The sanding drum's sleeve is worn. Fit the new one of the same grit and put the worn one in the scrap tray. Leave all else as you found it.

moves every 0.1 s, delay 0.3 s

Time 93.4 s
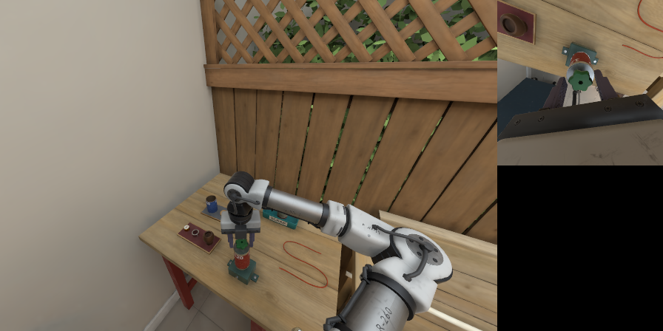C530 R496624333500600500599500515053e577580296

hold
R500500500500499500500
R500500500500500500500
R500500500
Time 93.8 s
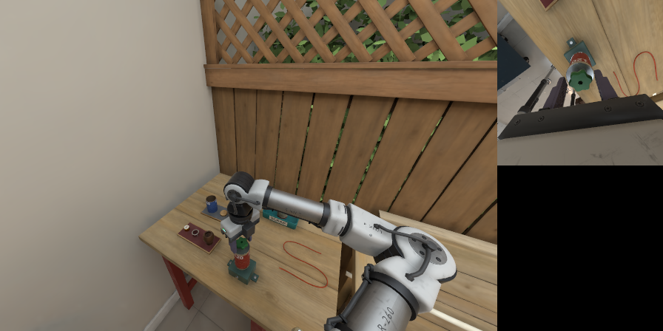C530 R496624333500600500574500568053e577578295

R500500500500500500472
hold
hold
hold
hold
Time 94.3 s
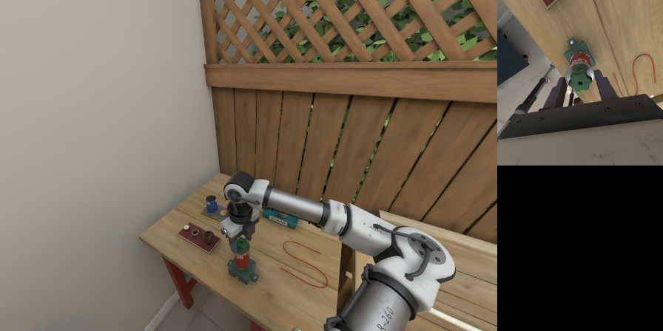C530 R496624333500600500573500569053e577578295

hold
R500500500500503500500
R500500500500516500500
R500500500500532500500
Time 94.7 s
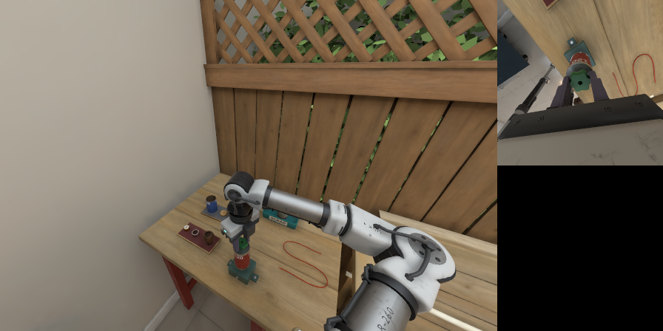C530 R496624333500600500573500569035e577578295

R500500500500546500500
R500500500500554500500
R500500500500558500500
R500500500500558500500
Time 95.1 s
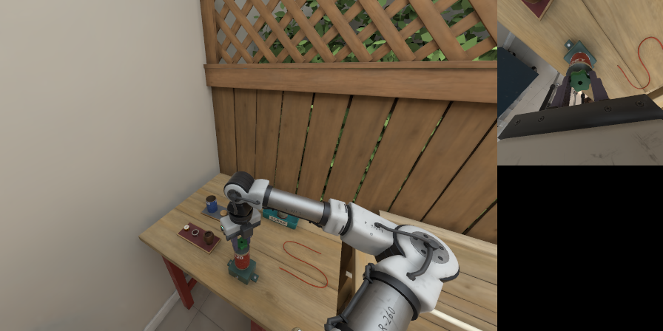C530 R496624333500600500590500543035e577576295

R499500500500558500500
R499500500500558500500
R499500500500558501500
R499500500500558501500
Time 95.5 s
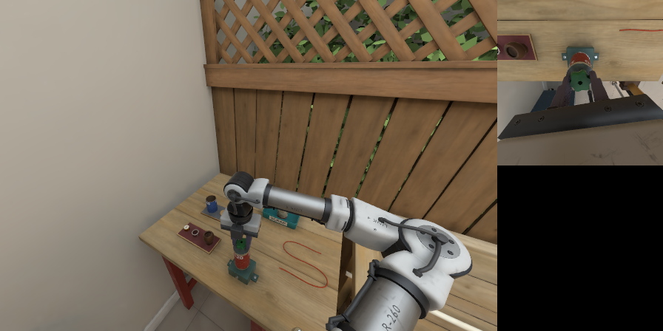C530 R496625333500600500593500462035e577571294

R499500500500559501500
R499500500500559501500
R498500501500558501500
R498500501500558501500
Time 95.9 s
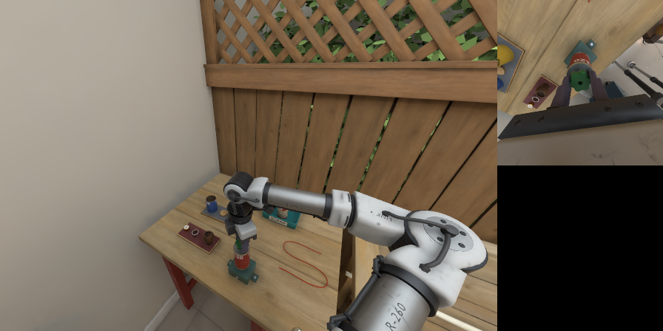C530 R496625333500600500533500406035e576564292

R498500501500558501500e499493498
R499500501500558501500e500499499
R499500501501558501500e499497499
R499500502501559501500e501503500
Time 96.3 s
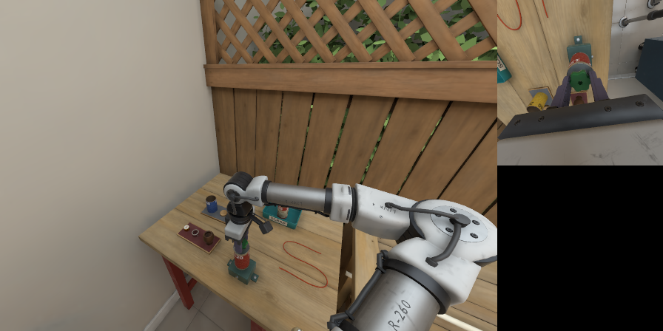C530 R496625333500600500451500413035e575557291

R499500502501559501500
R499500502501558501500e500502500
R499500502501558500500e501504501
R499500502501558500500
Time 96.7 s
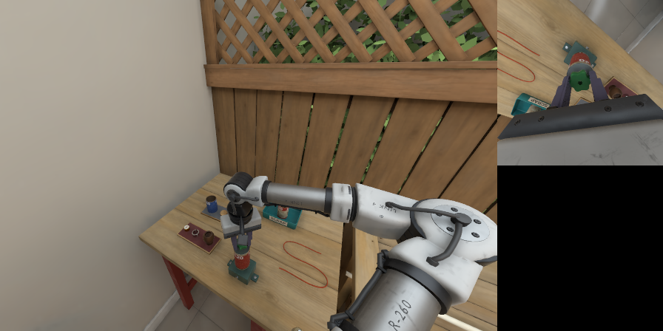C530 R496625333500600500402500479035e575556291

R500500502501558500500e501502500
R500500502501557500500e501502500
R500500502501552500500
R500500502500543500500e499494499
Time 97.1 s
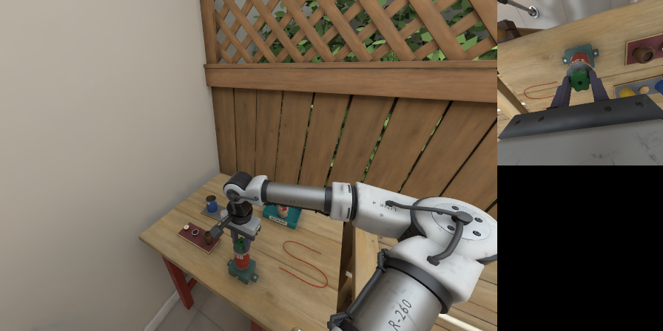C530 R496625333500600500413500549035e574555290

R500499501500525500500
R500499501501509500500
Re501503500
hold
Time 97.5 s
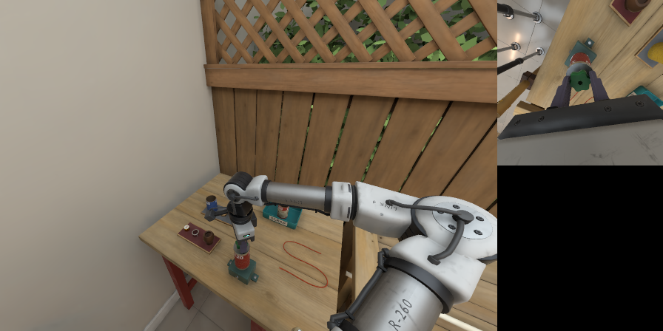C530 R496625333500600500474500597035e575554290

hold
R500499501500500500518
hold
hold
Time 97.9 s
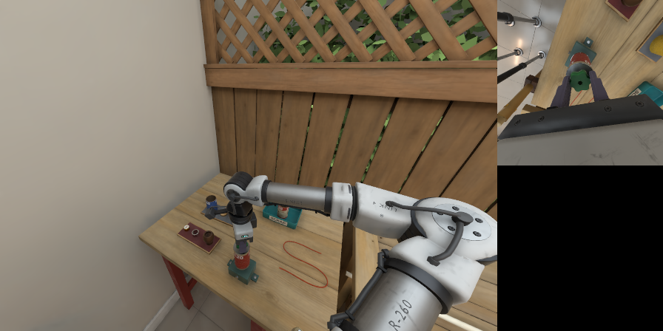C530 R496625333500600500477500597035e575555290

hold
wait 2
R500501500500497500500
R500501500500484500500
R500500500500467500500
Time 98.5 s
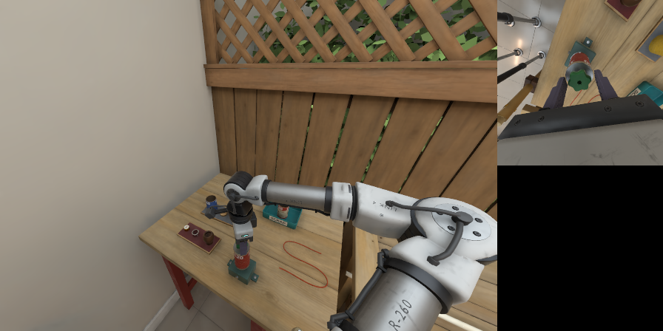C530 R496624333500600500477500597053e575555290

R500500500500454500500
R500500500500446500500
R500500500501443500500
R500500500501442500500e503520504
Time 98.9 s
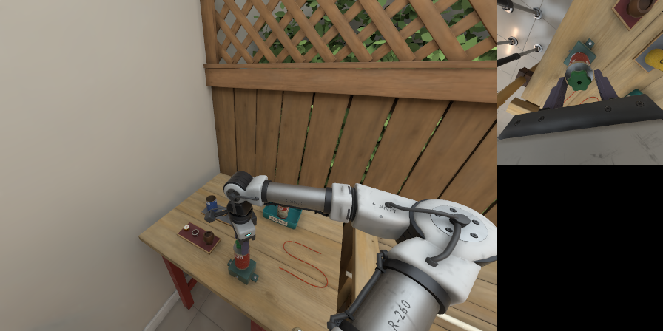C530 R496625333500600500462500593053e575557291

R500501499500442500500
R500501500500442500500
R500500500500442500500
R500500500500442499500
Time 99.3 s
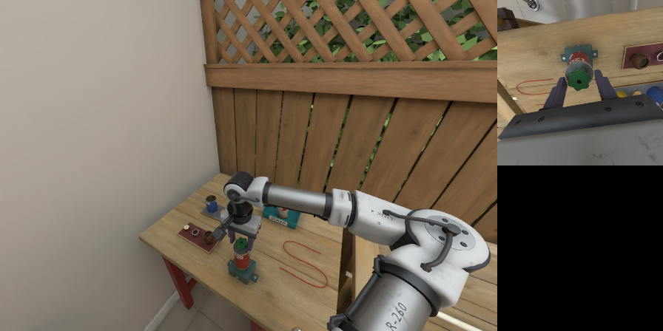C530 R496624333500600500404500529053e577564292

R500500500500442500500
R500500500500441500500e501516503
R500500500500442500500
R500500500500442500500
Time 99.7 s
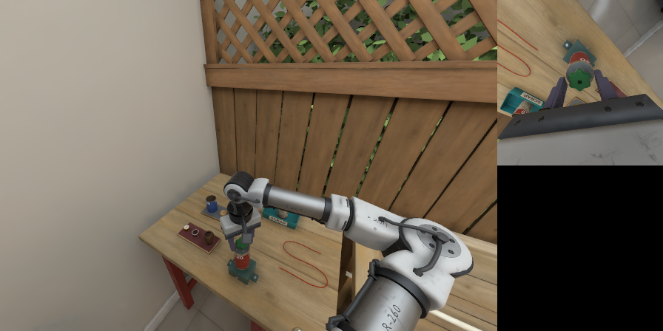C530 R496625333500600500414500448053e577571294

R500500500500442500500
R500500500500442500500
R500500500500442500500e501497499
R500500500500442500500
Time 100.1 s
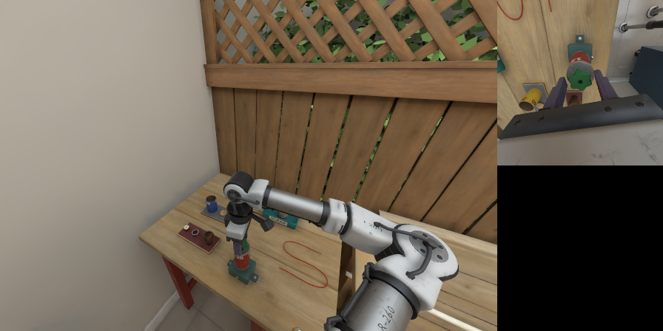C530 R496625333500600500482500402053e577577295

R500500500500442500500
R500500500500441500500
R500500500500441500500e502495498
R500500499500442500500e502491497
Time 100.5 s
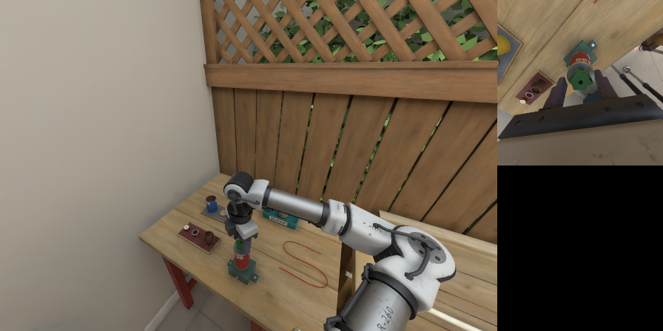C530 R496625333500600500561500421053e577578296

R500500500500442500500
R500500500500443500500
R500500501500449500500
R500500500500458500500
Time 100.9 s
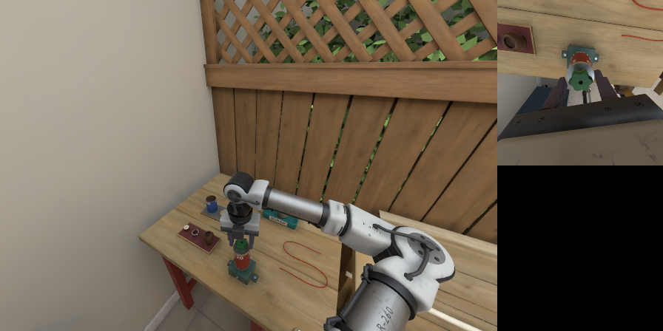C530 R496625333500600500600500494053e577578295

R500500500500475500500
hold
hold
R500500500500500500500
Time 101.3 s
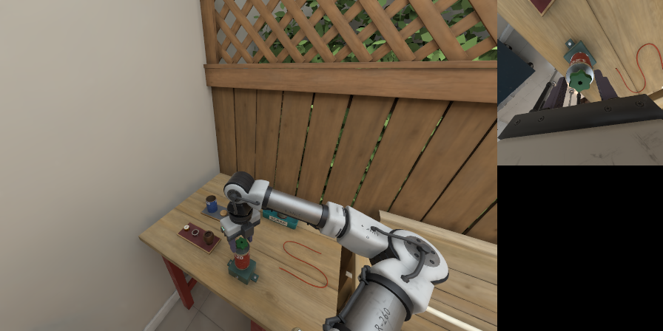C530 R496625333500600500578500562053e577581296

hold
hold
R500500500500500500472
hold
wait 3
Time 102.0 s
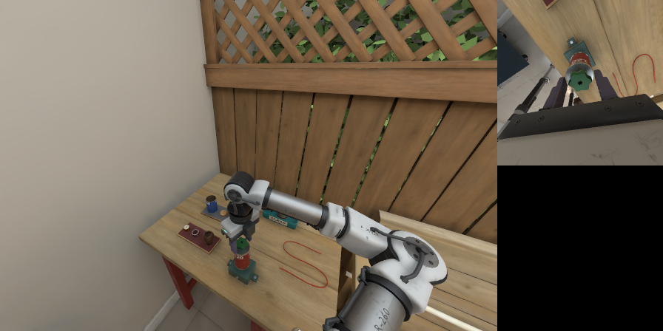C530 R496625333500600500573500569053e577582296

hold
R500500500500503500500
R500500500500517500500
R500500500500533500500
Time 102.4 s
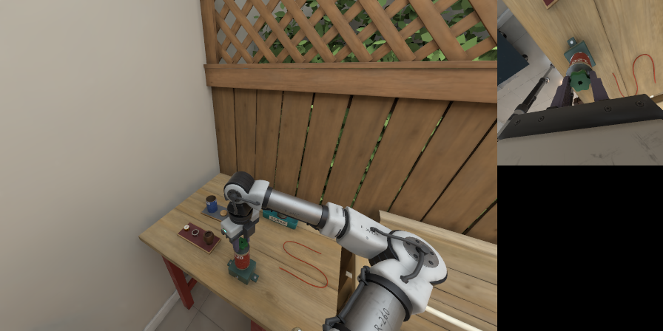C530 R496625333500600500572500569035e577582296

R500500500500546500500
R500500500500554500500
R500500500500557500500
R500500500500558500500
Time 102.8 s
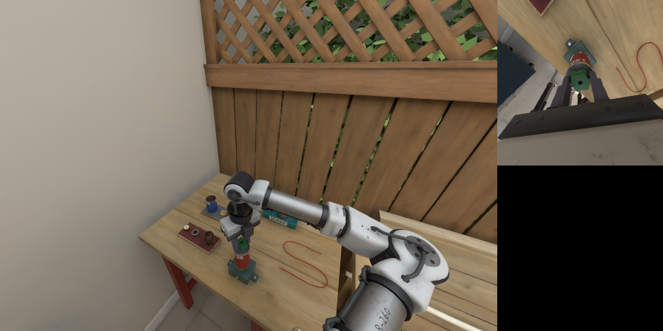C530 R496625333500600500587500550035e577580296

R499500500500558500500
R499500500500558500500
R499500500500558500500
R499500500500558500500
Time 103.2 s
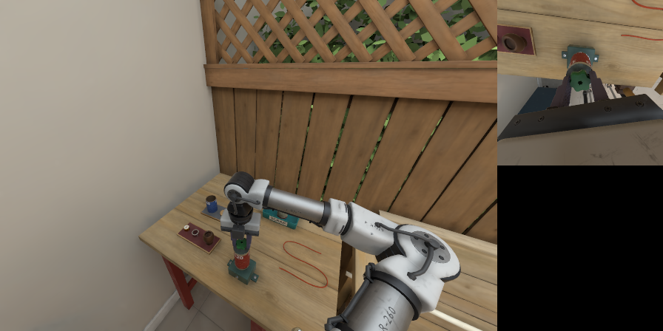C530 R496625333500600500596500472035e577575295

R499500500500558500500
R499500500500559500500
R499500501500559500500
R498500501500558501500
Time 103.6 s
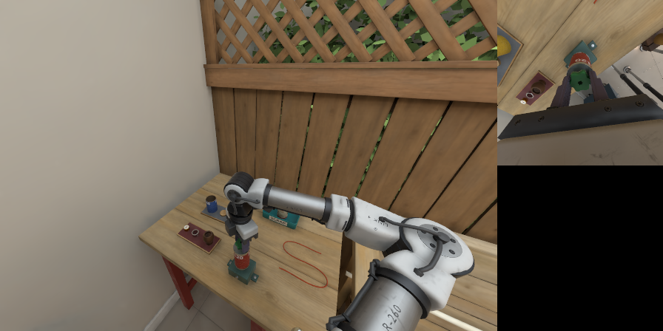C530 R496625333500600500543500410035e577569293

R498500501500558501500
R499500501500558501500
R499500501500558501500
R499500502500558501500e498494499
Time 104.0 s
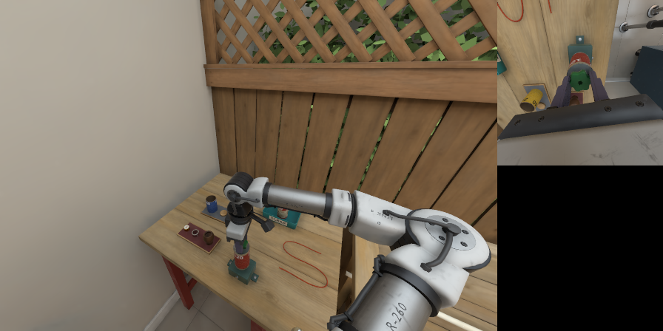C530 R496625333500600500461500408035e576562292

R499500502500559501500e500502501
R499500502500559501500
R499500502500558500500e501504501
R499500502500558500500e501504501
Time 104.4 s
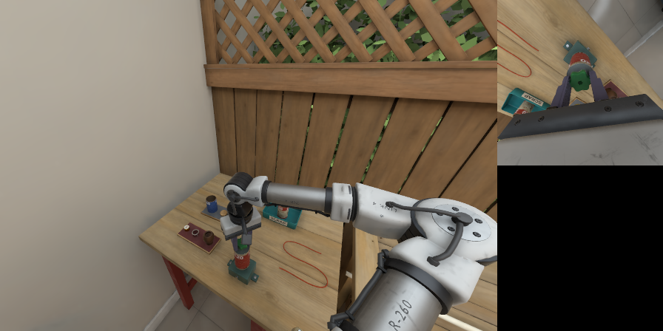C530 R496625333500600500405500468035e575556291

R500500502501558500500e501502500
R500500502501557500500e501501500
R500500502501552500500
R500500502501542500500
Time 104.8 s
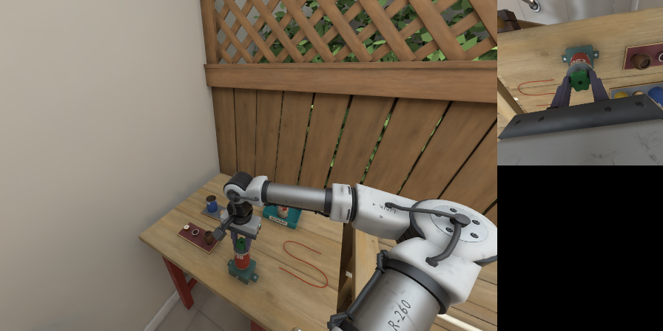C530 R496625333500600500413500550035e575556291

R500500501501525500500
hold
hold
R500500501501500500500
